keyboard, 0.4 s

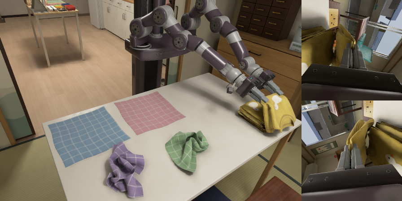R 535 498 772, 63 34 -70, -19 94 29, 7. L 635 496 834, 47 33 -82, 18 -94 -28, 7. Base. Camera 1420, 2 56 83, 100 -4 0

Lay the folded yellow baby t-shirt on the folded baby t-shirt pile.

R> a14 f20 w20 x2 L> a14 f19 w20 x1
